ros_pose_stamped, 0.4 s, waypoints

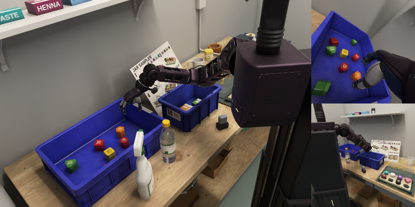R 504 -273 179, 9 3 -100, 96 27 10, 57, tips 13 5 105, 20 74 105, 5 74 106, -8 34 55, -18 33 50. Base. Camera 327 648 846, 6 -82 -57, -100 -1 -9
pose: {position: {x: 0.5043, y: -0.2731, z: 0.1792}, orientation: {x: 0.602, y: 0.797, z: 0.041, w: 0.026}}
gripper: {position: 0.0572}
thumb: {thumb_x: 0.0130, thumb_y: 0.0046, thumb_z: 0.1048}
index: {index_x: 0.0198, index_y: 0.0744, index_z: 0.1055}
middle: {middle_x: 0.0052, middle_y: 0.0744, middle_z: 0.1055}
ring: {ring_x: -0.0085, ring_y: 0.0339, ring_z: 0.0552}
little: {little_x: -0.0181, little_y: 0.0327, little_z: 0.0502}
base: {forward: 0.0000, left: 0.0000, turn_left: 0.000}

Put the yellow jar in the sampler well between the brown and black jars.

pose: {position: {x: 0.6030, y: -0.1723, z: 0.1365}, orientation: {x: 0.468, y: 0.882, z: 0.054, w: 0.024}}
thumb: {thumb_x: 0.0130, thumb_y: 0.0048, thumb_z: 0.1048}
index: {index_x: 0.0198, index_y: 0.0752, index_z: 0.1055}
middle: {middle_x: 0.0051, middle_y: 0.0745, middle_z: 0.1055}
ring: {ring_x: -0.0085, ring_y: 0.0338, ring_z: 0.0553}
little: {little_x: -0.0174, little_y: 0.0326, little_z: 0.0494}
base: {forward: 0.0001, left: 0.0002, turn_left: 0.000}
